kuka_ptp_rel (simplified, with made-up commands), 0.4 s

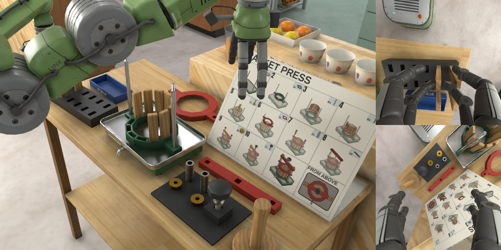R joints 15 21 84 10 114 155 48, 570 -330 344, 0 0 -100, 64 77 0, 126, tips 18 -74 147, 18 74 147, -18 74 147, -18 -74 147. L joints 23 -27 76 53 45 -127 -63, 433 346 116, 0 0 -100, -9 100 0, 53, tips 18 34 147, 18 -34 147, -18 -12 148, -18 13 148. Torso joints 749. Base. Camera -6 -782 728, 55 60 -58, 74 -67 1

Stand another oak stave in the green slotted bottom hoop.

L: PTP_REL {A1 0.10, A2 -0.28, A3 1.05, A4 -0.14, A5 0.65, A6 -1.03, A7 0.55}
L: GRIP(53.1)
L: SET_middle({middle_x 0.0, middle_y 14.4, middle_z -6.7})
L: SET_ring({ring_x 0.0, ring_y -15.1, ring_z -7.0})
